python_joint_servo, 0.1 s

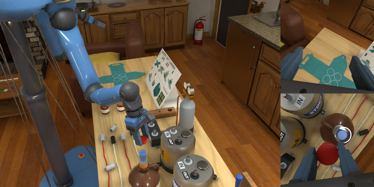R joints 83 23 100 3 -112 167, 156 -719 323, 8 -19 -98, -93 -38 0, 42. L joints 30 3 137 21 -88 163, 511 372 450, 82 5 -57, 6 -100 -1, 94. Torso joints 832. Base. Camera -236 -1357 1051, 44 71 -56, 83 -55 -5
right.servo_j([1.445, 0.408, 1.744, 0.061, -1.949, 2.907])
right.gripper.move(0.042)
left.servo_j([0.528, 0.053, 2.398, 0.374, -1.542, 2.848])
left.gripper.move(0.094)
torso.move(0.832)
base.move(0.000, 0.000, 0.000)

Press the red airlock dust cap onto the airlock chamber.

right.servo_j([1.445, 0.408, 1.744, 0.061, -1.948, 2.905])
right.gripper.move(0.038)
